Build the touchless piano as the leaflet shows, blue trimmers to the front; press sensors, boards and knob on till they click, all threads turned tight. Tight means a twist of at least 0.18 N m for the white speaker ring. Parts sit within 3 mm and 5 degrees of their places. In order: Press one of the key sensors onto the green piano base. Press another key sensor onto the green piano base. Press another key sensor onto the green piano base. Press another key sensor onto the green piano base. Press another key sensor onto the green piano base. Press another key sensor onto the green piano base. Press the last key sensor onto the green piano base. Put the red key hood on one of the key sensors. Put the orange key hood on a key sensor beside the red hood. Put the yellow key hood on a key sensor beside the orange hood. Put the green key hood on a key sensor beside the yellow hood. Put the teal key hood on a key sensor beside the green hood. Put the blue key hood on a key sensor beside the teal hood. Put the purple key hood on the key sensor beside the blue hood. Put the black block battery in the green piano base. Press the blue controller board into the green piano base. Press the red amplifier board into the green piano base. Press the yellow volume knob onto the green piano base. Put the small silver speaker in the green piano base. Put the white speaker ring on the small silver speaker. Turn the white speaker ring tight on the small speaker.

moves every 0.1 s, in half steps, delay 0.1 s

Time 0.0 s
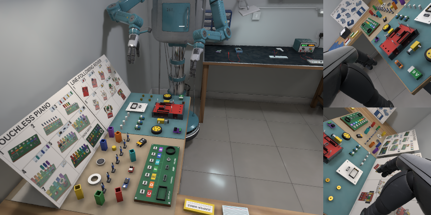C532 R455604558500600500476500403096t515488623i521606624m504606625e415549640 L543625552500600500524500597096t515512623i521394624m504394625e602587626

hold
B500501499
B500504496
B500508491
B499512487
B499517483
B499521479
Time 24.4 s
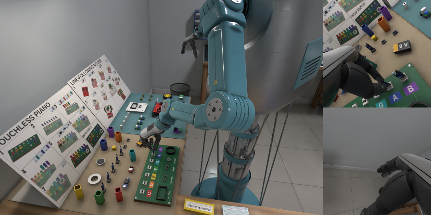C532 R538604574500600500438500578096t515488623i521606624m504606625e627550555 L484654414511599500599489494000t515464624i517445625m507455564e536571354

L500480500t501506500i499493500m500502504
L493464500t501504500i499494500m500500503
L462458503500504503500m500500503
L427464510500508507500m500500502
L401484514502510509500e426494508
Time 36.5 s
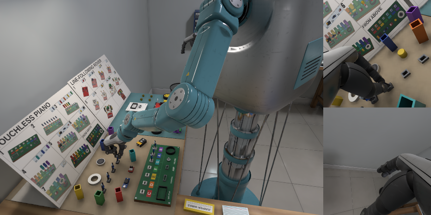C532 R538604574500600500438500578096t515488623i521606624m504606625e627550555 L447658407500600500598500481000t515464625i517450625m507456568e513569358

L502480499
L520470493500498500500
L554472482499496496500m500500497
L584480472500494493500
L600486467498492491500e564472462
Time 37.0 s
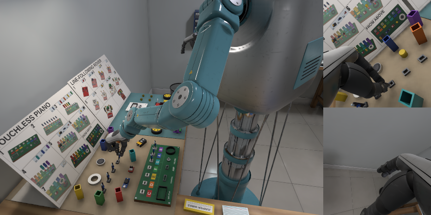C532 R538605574500600500438500578096t515488623i521606624m504606625e627550555 L454652404502600500598498483000t515463625i517450625m507456564e520564352

L602490466498492491500
L599494468498494491500
L581496474500494493500
L557496482498496494500
L530498490
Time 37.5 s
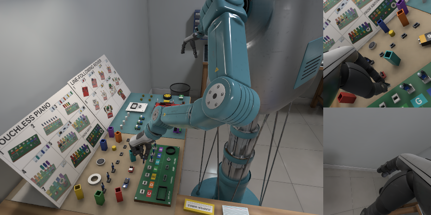C532 R538604574500600500438500578096t515488623i521606624m504606625e627549555 L479650396509600499599491489000t515463625i517450625m507456563e536558345

hold
Lt502489496m500499499
L500500500
hold
L498500501501496494500
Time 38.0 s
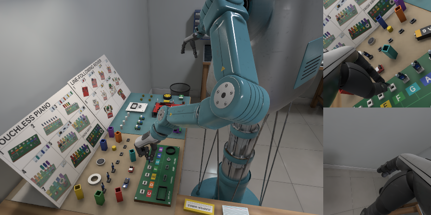C532 R538604574500600500438500578096t515488623i521606624m504606625e627549555 L481650395510599498599490489000t515463625i517450625m507455562e537558345

L496502501502492486500
L493502500501490484500
hold
L499504498
L502514499
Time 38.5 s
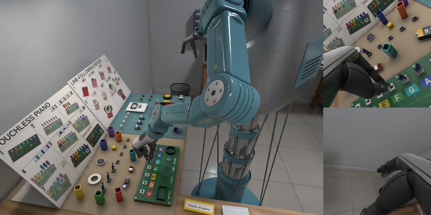C532 R538605574500600500438500578096t515488623i521606624m504606625e627549555 L481650395518598500598482494000t515463624i517450625m507455562e532557345

L502518499
L500518500
L500514500
hold
Lt503489497i500502499
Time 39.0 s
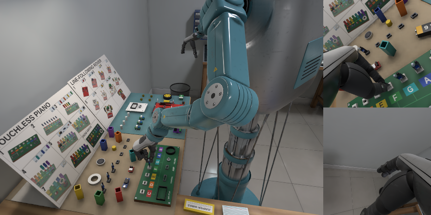C532 R538604574500600500438500578096t515488623i521606624m504606625e627549555 L481653395518598500598482494000t515463624i517450625m507455562e532559346

hold
hold
L502508496t503486496i501504498
L502512496t503486495i501505497e496502501
L503516498i501505497
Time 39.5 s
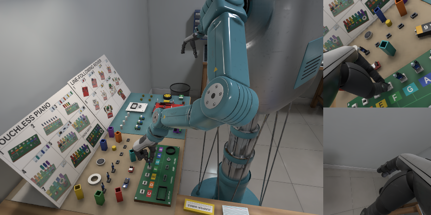C532 R538605574500600500438500578096t515488623i521606624m504606625e627549555 L481654395518598500598482494000t516463625i517450625m507455562e532559346

L502516496i501504497
L504518495
L502514496
Lt502491498i500504499m500500501
L500512497t501493498i500503499m500501502
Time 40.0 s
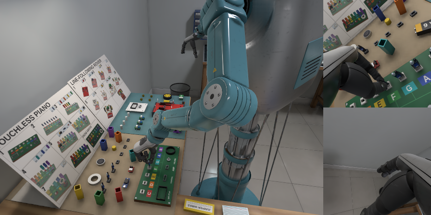C532 R538604574500600500438500578096t515488623i521606624m504606625e627549555 L481655395518598500598482494000t516461624i517447625m507455562e531560346

Lm500501503
Lm500501503
Lm500500503
L500504497
L500498500t501494498i500502499
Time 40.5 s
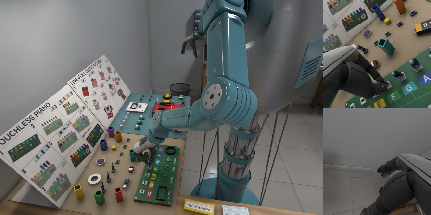C532 R538605574500600500438500578096t515488623i521606624m504606625e627549555 L481655395518598500598482494000t516462624i516447625m507456567e531560346

L500496500t500499500i500501500m500500499
Lt500502500i500500499
L500498500t500503500i500499499
L500498500t500503500i500498500
Lt500503500i499497500
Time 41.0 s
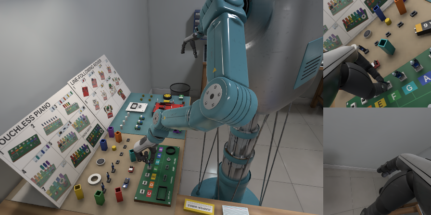C532 R538604574500600500438500578096t515488623i521606624m504606625e627549555 L481655395518598500598482494000t516464624i516446624m507456566e532560346

L500494500t500505500i499494500m500501501
L500480500i499494500m500501503
L493466500i499495501m500502504
L464462499501504504500m500501504
L430468497500508510500i500498501
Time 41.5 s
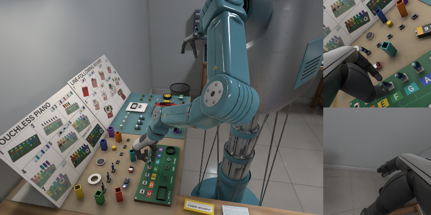C532 R538604574500600500438500578096t515488623i521606624m504606625e627549555 L480649395518598500598482494006t515469624i515439625m507458570e530556344

L403488498501512514500i500499500m499500502
L390506500502512516500m499500502e438506517
L392514499502512516500m500499502e438512524
L402514499502510516500e446512525
L427510500501508512500m500499501e463510520
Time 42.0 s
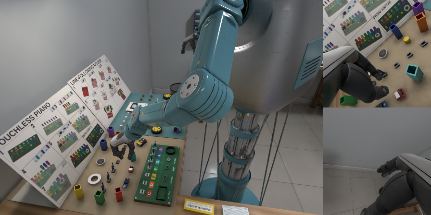C532 R538604574500600500438500578096t515488623i521606624m504606625e627549555 L453649395505600500599495484007t516469624i515437625m506457573e514557349

L454506499500506507500m500499501
L479502498
hold
hold
hold
L500508500
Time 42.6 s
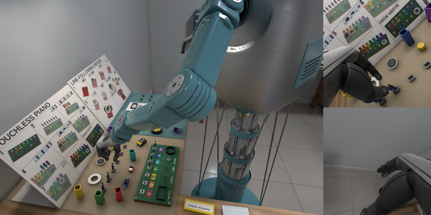C532 R538604574500600500438500578096t515488623i521606624m504606625e627549555 L445650395500600500598500480007t516469624i515437625m507456574e511558350

L501518502501498502500
L501528502
L500534500
L500530500
L500522500
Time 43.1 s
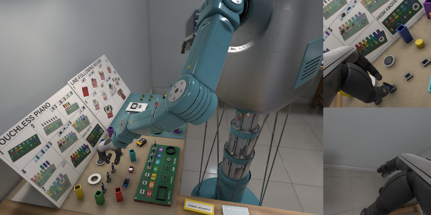C532 R538604574500600500438500578096t515488623i521606624m504606625e627549555 L444656395500600501598500481007t516469624i515437625m507456574e513563354

hold
L500502500
hold
Lt499496500i500504500
hold
Li501505500
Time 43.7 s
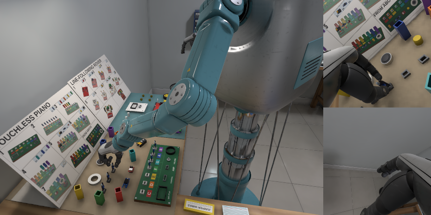C532 R538604574500600500438500578096t515488623i521606624m504606625e627549555 L445658395500600501598500481005t515467624i515439625m507456574e513564354

Lt500497500i500505500
Lt500497500i500505500
Lt500497500i500505500
Lt500497501i501505500
Lt501500500
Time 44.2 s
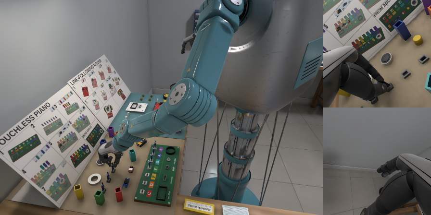C532 R538604574500600500438500578096t515488623i521606624m504606625e627549555 L445658395500600501598500481000t515463624i516445626m507456574e513564354

Lt501497499i501504498m500500499
L500502500t501492497i501507497m500500497
Lt501490497i501507497
Li501507497m500500497
Lm500500497
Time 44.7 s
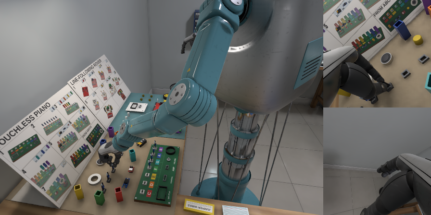C532 R538604574500600500438500578096t515488623i521606624m504606625e627549555 L445658395500600501598500481000t515462624i517448625m507456571e513564354

Li501508497m500500497
Lm500500497
hold
Lm500500497
hold
L497500500m500500497
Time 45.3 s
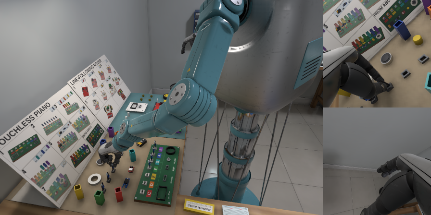C532 R538604574500600500438500578096t515488623i521606624m504606625e627549555 L445658395500600501598500481000t515462624i517448625m507456566e513564354

hold
hold
Lm500499498
L500498500
L501486502
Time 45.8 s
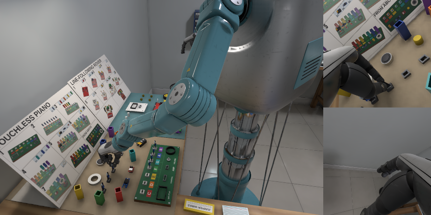C532 R538604574500600500438500578096t515488623i521606624m504606625e627549555 L445658395500600501598500481000t515462624i517448625m507455563e513564354

L507472500
L534464492499498498500
L567466482498494494500
L592478476498494491500
L604492472498494491500e569476468
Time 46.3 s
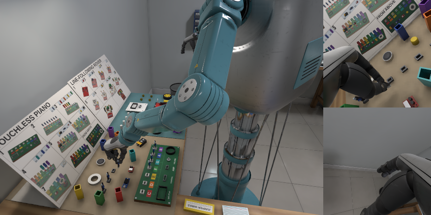C532 R538604574500600500438500578096t515488623i521606624m504606625e627549555 L457650392503600500599497484000t515462624i517448625m507455562e521558347

L607500472498492491500
L596500475498492491500
L571500482498494491500
L546502488
L524502495
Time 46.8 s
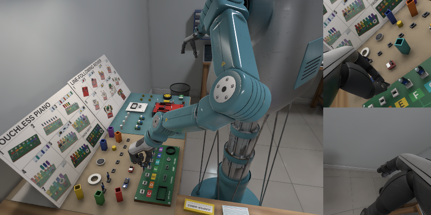C532 R538604574500600500438500578096t515488623i521606624m504606625e627549555 L478650386510600499599490489000t515462624i517448625m507455562e537554343

hold
hold
hold
L497502500502500496500
L496504498502502493500
L496510498
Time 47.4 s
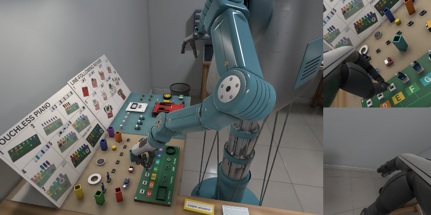C532 R538604574500600500438500578096t515488623i521606624m504606625e627549555 L479650386511599500599489489000t515462624i517448625m507455562e536553342

L500516500t501491497i501507498
L500518500
L502516499
L502510499
hold
